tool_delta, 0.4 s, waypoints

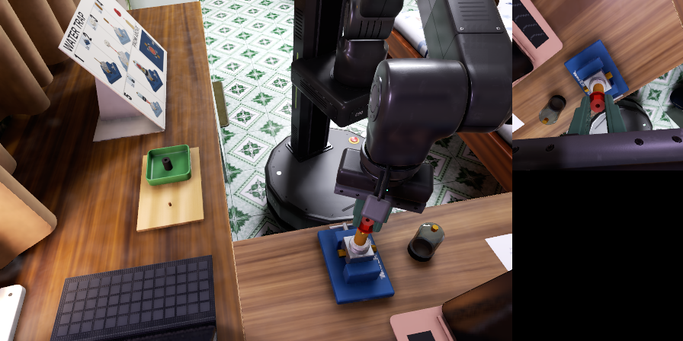R 144 435 273, 0 100 0, -94 0 34, 18. Camera 1335, -5 75 66, 100 6 0

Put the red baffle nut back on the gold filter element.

R501500509500500500482
